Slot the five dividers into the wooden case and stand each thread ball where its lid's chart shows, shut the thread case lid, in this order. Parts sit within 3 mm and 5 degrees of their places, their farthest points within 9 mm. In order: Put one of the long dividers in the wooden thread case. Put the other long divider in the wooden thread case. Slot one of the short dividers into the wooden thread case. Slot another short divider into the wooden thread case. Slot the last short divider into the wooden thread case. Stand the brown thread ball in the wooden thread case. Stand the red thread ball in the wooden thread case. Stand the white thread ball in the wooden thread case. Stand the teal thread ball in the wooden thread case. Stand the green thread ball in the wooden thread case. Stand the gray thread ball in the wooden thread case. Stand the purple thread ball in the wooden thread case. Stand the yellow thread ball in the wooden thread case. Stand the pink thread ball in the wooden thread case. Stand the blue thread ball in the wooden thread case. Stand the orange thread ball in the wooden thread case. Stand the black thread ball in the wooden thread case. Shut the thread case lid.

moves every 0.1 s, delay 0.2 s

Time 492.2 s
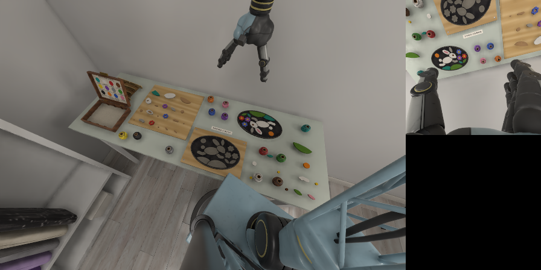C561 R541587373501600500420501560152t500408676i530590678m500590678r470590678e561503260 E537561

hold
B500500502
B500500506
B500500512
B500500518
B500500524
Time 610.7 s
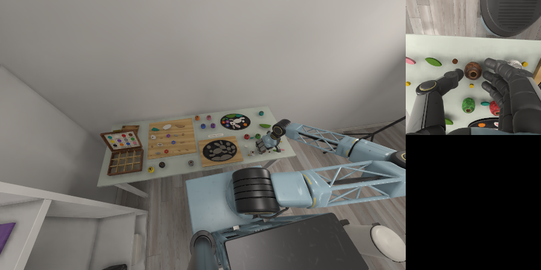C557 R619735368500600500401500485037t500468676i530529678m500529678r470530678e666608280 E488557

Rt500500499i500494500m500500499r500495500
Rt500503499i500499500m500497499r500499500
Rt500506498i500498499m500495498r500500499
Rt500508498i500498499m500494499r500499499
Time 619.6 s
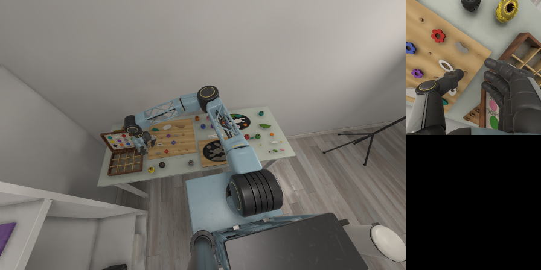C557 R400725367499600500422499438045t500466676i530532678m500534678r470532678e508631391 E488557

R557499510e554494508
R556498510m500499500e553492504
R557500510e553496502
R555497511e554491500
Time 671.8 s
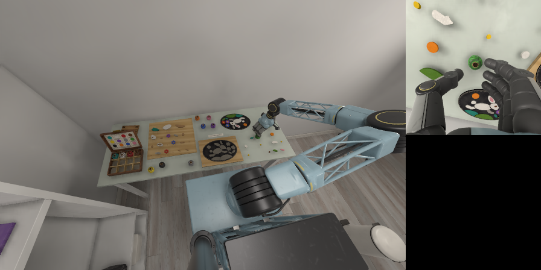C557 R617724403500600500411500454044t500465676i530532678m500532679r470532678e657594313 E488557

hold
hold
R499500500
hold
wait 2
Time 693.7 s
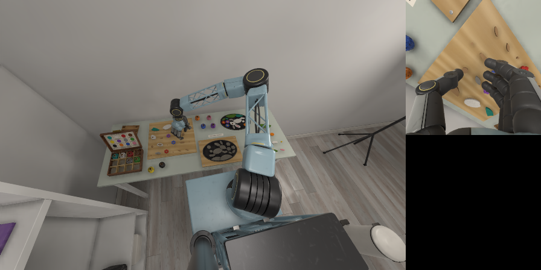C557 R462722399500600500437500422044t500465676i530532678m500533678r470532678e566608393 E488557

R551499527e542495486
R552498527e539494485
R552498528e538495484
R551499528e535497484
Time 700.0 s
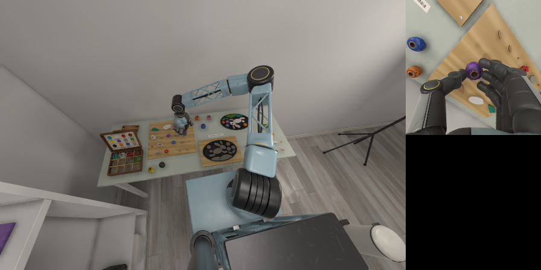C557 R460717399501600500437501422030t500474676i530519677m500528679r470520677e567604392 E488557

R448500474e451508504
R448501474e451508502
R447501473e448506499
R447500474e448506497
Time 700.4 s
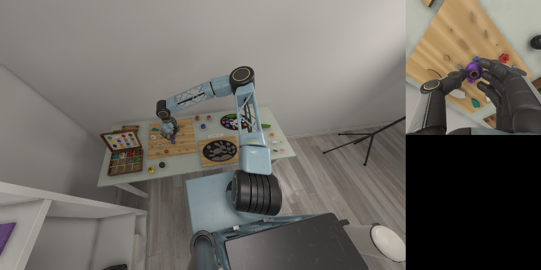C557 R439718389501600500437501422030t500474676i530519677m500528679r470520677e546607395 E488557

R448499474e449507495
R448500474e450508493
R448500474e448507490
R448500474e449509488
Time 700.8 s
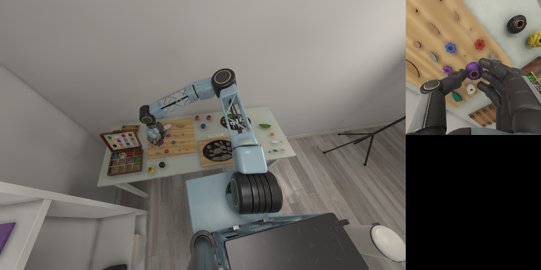C557 R414718377501600500437500422030t500474676i530519677m500528679r470520677e519610393 E488557

R448500474e451509486
R448501474e450508483
R448500474500500501500e451508481
R448501473e450509478
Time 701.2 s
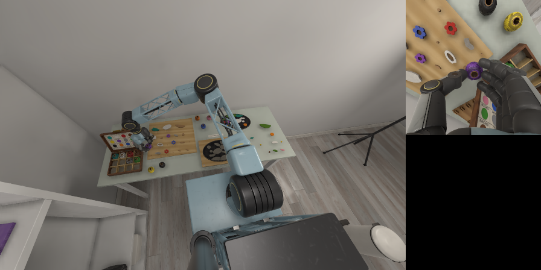C557 R395718367501600500437500422030t500474676i530519677m500528679r470520677e503613389 E488557

R448502474e452510476
R448502474e451511473
R449504474e453513471
R451507475e455513469
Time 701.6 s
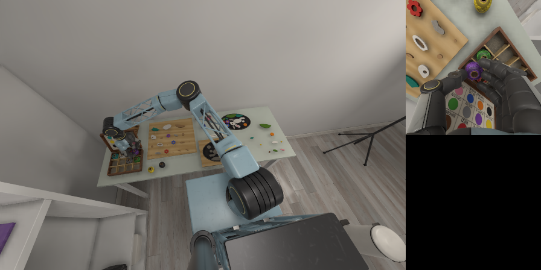C557 R373719357501600500437500422030t500474676i530519677m500528679r470520677e482617380 E488557

R458510479e461513471
R468513484e471513477
R482515492e484513486
R492513498
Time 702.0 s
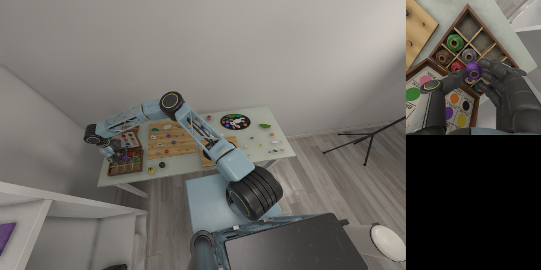C557 R353722347501600500437500422030t500474676i530519677m500528679r470520677e463623367 E488557

R499507500
hold
hold
hold
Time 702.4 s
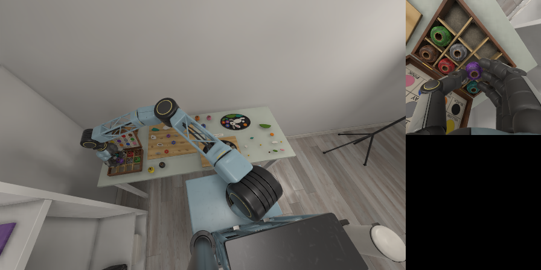C557 R348727344500600500437500422030t500474676i530519677m500528679r470520677e458627363 E488557

R500500500
R500500500
R501502500
R502506501
R502510501
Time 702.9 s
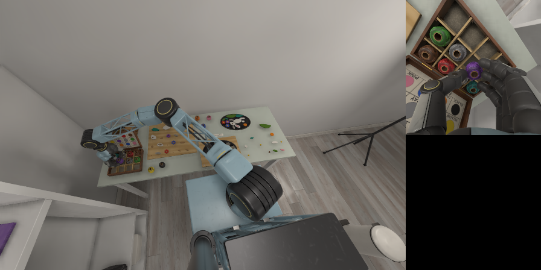C557 R348727344500600500437500422030t500474676i530519677m500528679r470520677e458627363 E488557

R501513501
R500513500
R500512500
R501508500
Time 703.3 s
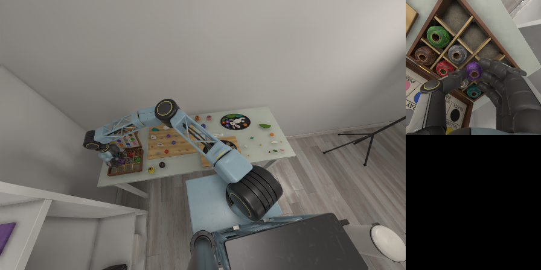C557 R349731345500600500437500422030t500474676i530519677m500528679r470520677e458628363 E488557

R501503500
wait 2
Rt500502500m500496499
R500499500t500501500m500499500
Rt500499500i500501500m500501500r500501500
R500498500
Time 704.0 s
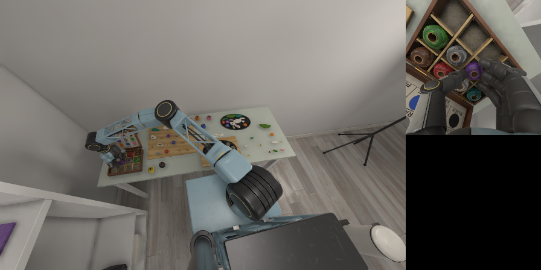C557 R349734345500600500437500422031t500474676i530519677m500528679r470520677e458630362 E488557

R501492499t500499500i500502500m500501500r500502500e502498502
R503485499t500498500i500502500m500501500r500502500e503495504
R510480498t500495500i500506500m500505500r500506500
R520479496t500493500i500511501m500506500r500509501
R534481493t500494500m500504500r500509501e526482522
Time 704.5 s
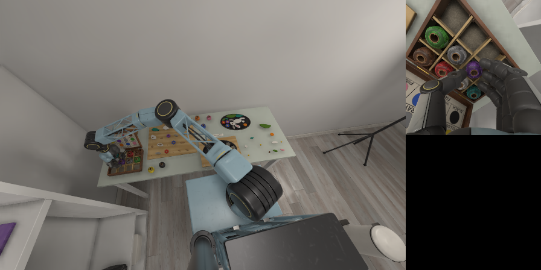C557 R349731344500600500437500422034t500473676i530521677m500530679r470522677e459629363 E488557

R546487489t500496500m500500499e534482526
R553493488i500503500m500498499e538484527
R555498487e536487524
R556500487e536490522
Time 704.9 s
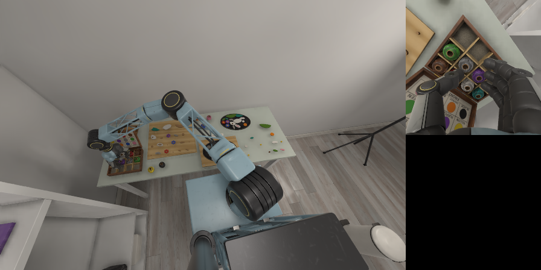C557 R364723341499600501437500422044t500466676i530531678m500534678r470531678e473619374 E488557

R556500486e535488519
R555499486e534488517
R553498486e531489514
R545499488e526492511
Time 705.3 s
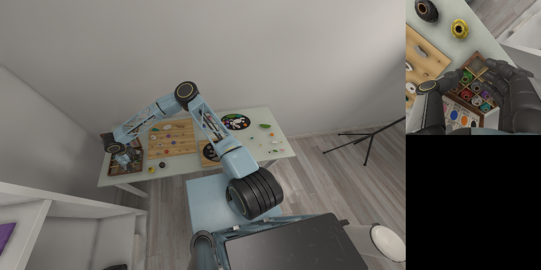C557 R384723336499600501437500422044t500466676i530532678m500533678r470532678e484615381 E488557

R537502490e520496508
R524505494e512501505
R513507496
R505506499
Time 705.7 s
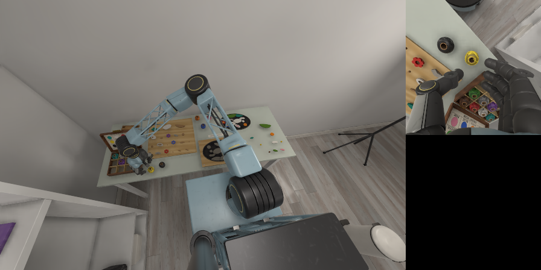C557 R404723330499600501437500422044t500466676i530532678m500533678r470532678e497611386 E488557

hold
R500500500500500499500
hold
hold
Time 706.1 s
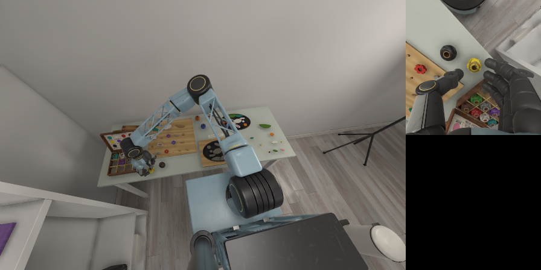C557 R406725330499600500437500422044t500466676i530532678m500533678r470532678e498612387 E488557

R500505500
R499511500
R498519500
R497523500e495516499
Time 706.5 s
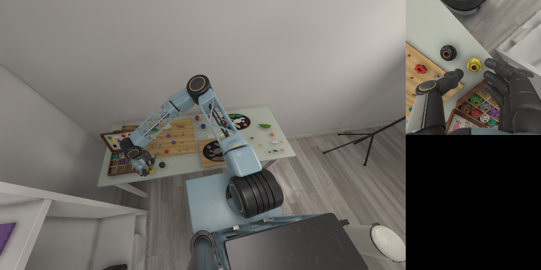C557 R406725330500600500437500422044t500466676i530532678m500533678r470532678e497612386 E488557

R499520500e497516500
R500514500
R500506500
hold
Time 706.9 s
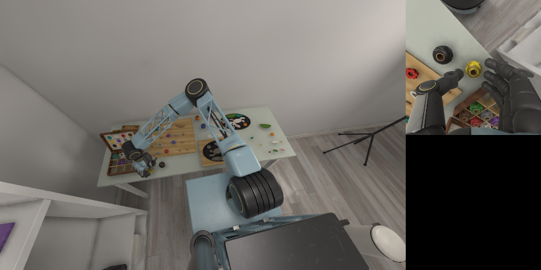C557 R405733330501600500437500422044t500466676i530532678m500533678r470532678e495618386 E488557

R500500500
hold
Rt500502500i500498500m500498500r500498500
Rt500506500i500495500m500495500r500495500
Rt500509500i500491500m500492500r500492500
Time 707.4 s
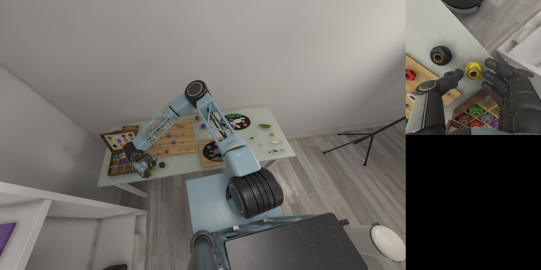C557 R405736330500600500437500422044t500466676i530532678m500533678r470532678e494619386 E488557

Rt500511500i500489500m500490500r500490500
Rt500505500i500495500m500490500r500495500
Rt500500499i500495500m500500499r500495500
Rt500503499i500499500m500498499r500500499
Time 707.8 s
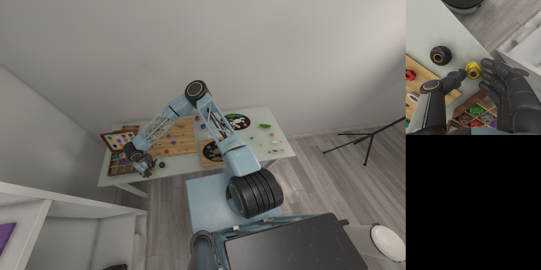C557 R405736330500600500437500422030t500473676i530523678m500526679r470523678e494619386 E488557

Rt500507498i500498500m500497499r500499500
Ri500499499m500496499
Rm500495499r500499500
hold
Rm500494499
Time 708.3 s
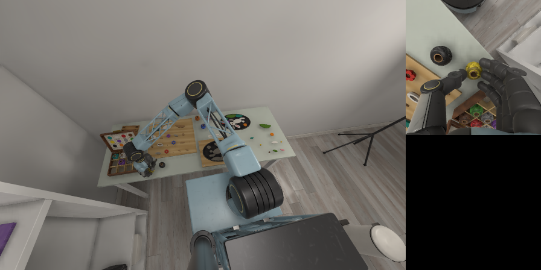C557 R405736330500600500437500422030t500475676i530520678m500527679r470521678e494619386 E488557

hold
R500499500
R499493500
R496486501
R486478502e495491497
R474474504e488491494
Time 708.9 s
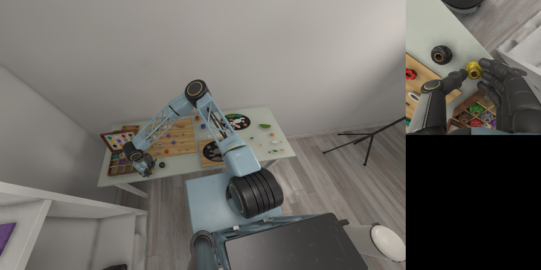C557 R404733330500600500437500422029t500475676i530520677m500528679r470521678e494617386 E488557

R461473506e480491490
R452475508e472494486
R448480508e469500484
R445483509e467503482
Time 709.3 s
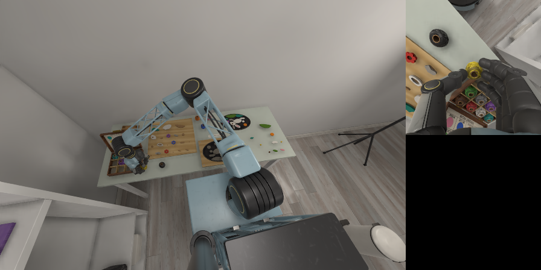C557 R390722332500600500437500422029t500475676i530520677m500528679r470521678e486614382 E488557

R445489510e464506479
R444493510e462508476
R443498510e461511473
R443502510e460514470
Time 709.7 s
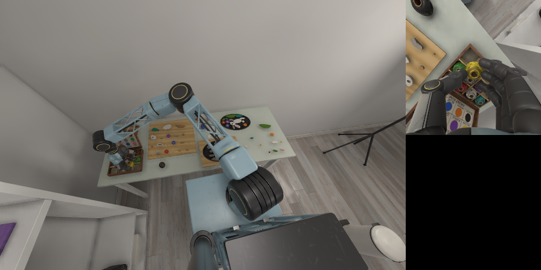C557 R370717336501600499437500422029t500475676i530520677m500528679r470521678e476615376 E488557

R445508510e462517468
R448511510m500493498e461519465
R456515508
R465516506501500502500
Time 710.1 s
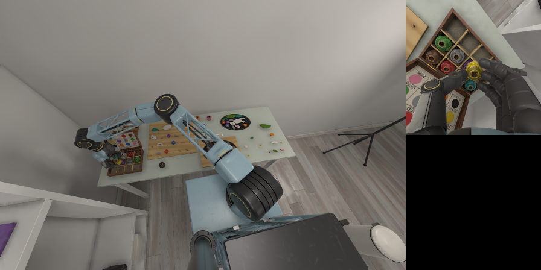C557 R347719340502600499437500422029t500475676i530520677m500528679r470521678e459621364 E488557

R480516504
R491514503
R498508502
hold
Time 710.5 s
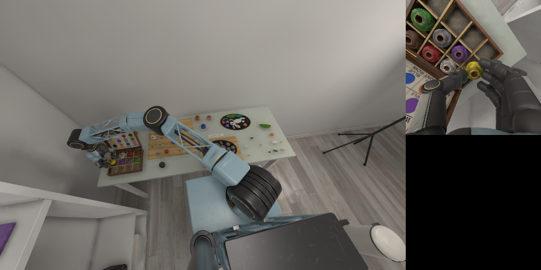C557 R335725342501600499437500422029t500475676i530520677m500528679r470521678e447629351 E488557

R501500500
hold
hold
hold
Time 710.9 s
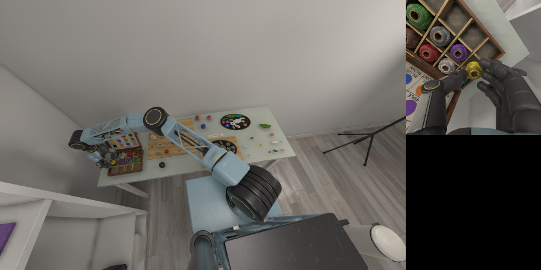C557 R335727342500600500437500422029t500475676i530520677m500528679r470521678e447630351 E488557

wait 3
R501503500
R502507500
R502512500
R501514500e499512499
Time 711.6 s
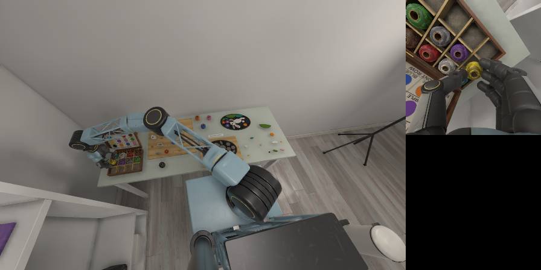C557 R335727342500600500437500422029t500475676i530520677m500528679r470521678e447630351 E488557

R501512500
R500509500
hold
hold
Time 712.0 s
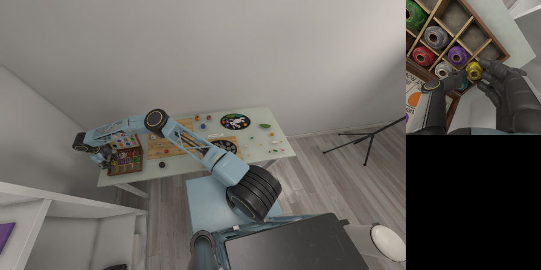C557 R336732342500600500437500422029t500475676i530520677m500528679r470521678e447633351 E488557

hold
R501500500
Rt500503499m500494498
R501499500t500501500m500498500
R500498500t500499500m500501500
R500498500i500501500r500501500
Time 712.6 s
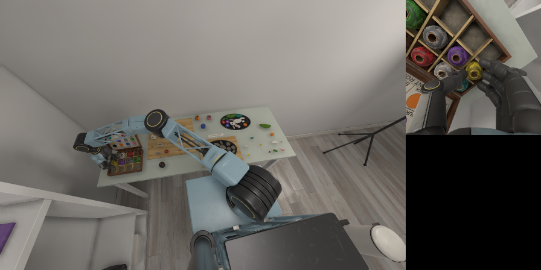C557 R336733342500600500437500422029t500475676i530520677m500528679r470521678e447634351 E488557

R500497500t500499500i500502500m500501500r500502500
R501492500t500499500i500502500m500501500
R503486501t500497500i500504500m500503500r500504500
R511483504t500493499i500509500m500505499r500508500
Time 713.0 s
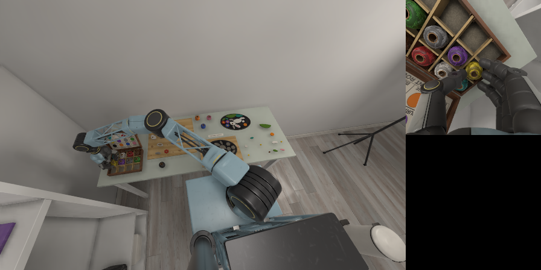C557 R335732342500600500437500422032t500474676i530520677m500529679r470521678e447633351 E488557

R520484508t500492499i500510500m500505499r500509500
R533487515t500494500i500508501m500503499e530488532
R543489519m500500499e538487538
R550491523m500498500e545486540
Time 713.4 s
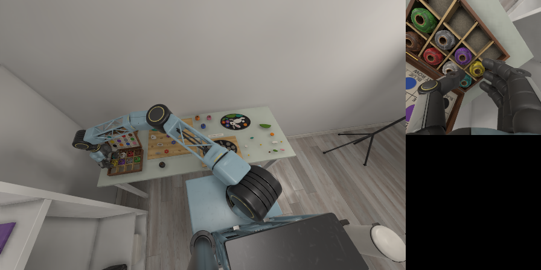C557 R341726344500600500437500422043t500467675i530530677m500534678r470530678e454627359 E488557

R552494523r500501500
R552495524500500500500e547486534
R552497524e548489531
R553498526e547492528
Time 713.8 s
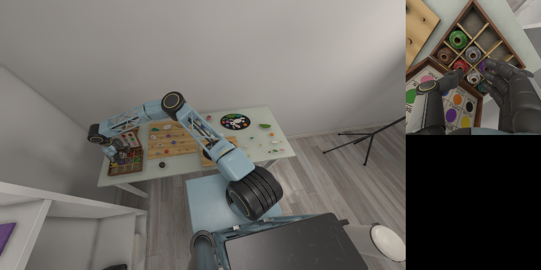C557 R358724352499600501437500422044t500466676i530532678m500533678r470532678e468622371 E488557

R552498526e548491525
R552499526e547491522
R551500526e550491520
R551499527500500500500e550493518
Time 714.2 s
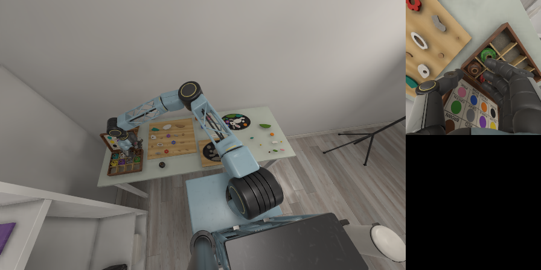C557 R379722362498600501437500422043t500466676i530532678m500532678r470532678e489618383 E488557

R551499528e549491515
R550499528e550493513
R549500528e547493510
R549499529500500500500e548493508
